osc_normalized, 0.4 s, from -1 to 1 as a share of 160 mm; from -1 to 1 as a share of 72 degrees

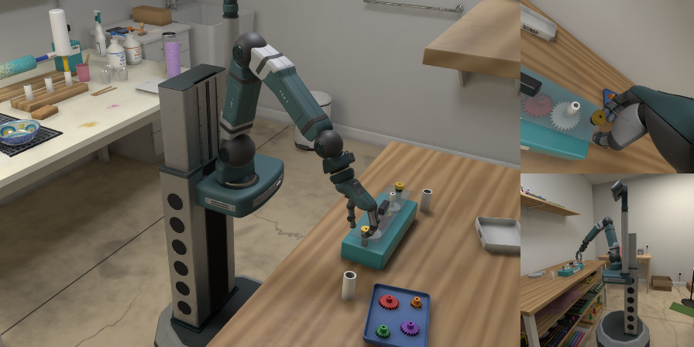R 525 -149 115, 1 0 -100, 94 -33 1, 33, tips 15 24 124, 24 76 126, 6 69 125. Base. Camera 862 -1312 925, -42 77 -48, 88 48 0

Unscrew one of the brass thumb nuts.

[0.038, 0.108, 0.000, -0.001, 0.002, 0.024, 0.39, 0.000, 0.000, 0.000, 0.001, -0.015, -0.008, 0.000, 0.000, 0.000, 0.000, 0.000, 0.000]
